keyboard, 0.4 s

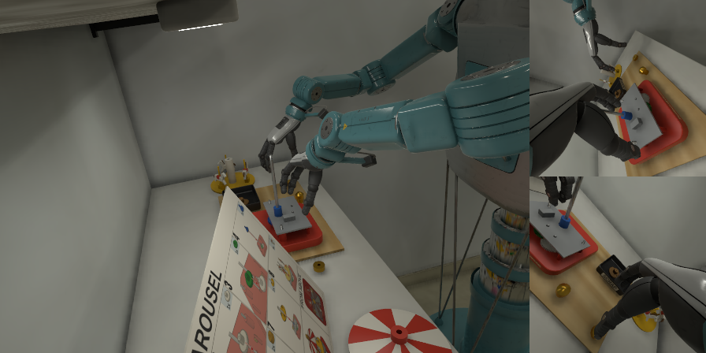R 0 434 963, 0 100 0, -94 0 -34, 81, tips 15 -2 125, 23 92 126, 6 95 125. L 21 411 711, -35 94 -5, 36 8 -93, 77, tips 15 -1 124, 24 -92 126, 6 -94 125. Base. Camera 1338, -6 44 90, 99 13 0

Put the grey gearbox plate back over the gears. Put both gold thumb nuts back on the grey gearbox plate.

R> d11 f33 w49 e6 x25 thumb 0 7 0 index 0 -16 0 middle 0 -16 0 L> d6 f15 s25 i3 q15 l3 x36 thumb 0 -15 0 index 0 15 0 middle 0 16 0
